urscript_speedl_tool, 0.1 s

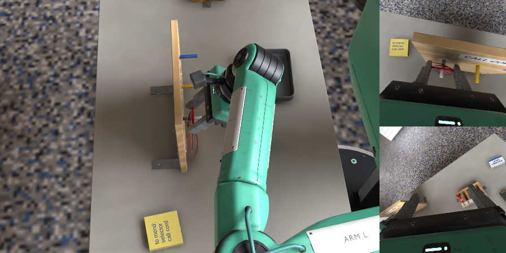R 67 754 1036, -76 64 -13, 17 38 91, 110. L -26 935 506, -59 81 -3, -5 1 100, 48. Base. Camera 1122, -3 89 46, 100 4 0

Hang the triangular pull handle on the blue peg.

speedl(in_tool([0.000, 0.000, 0.000, 0.00, 0.00, 0.00]), a=5) # right
rq_move(0) # right
speedl(in_tool([-0.044, 0.007, -0.056, -0.04, 0.00, -0.02]), a=5) # left
rq_move(150) # left
set_base([0.000, 0.000, 0.00])
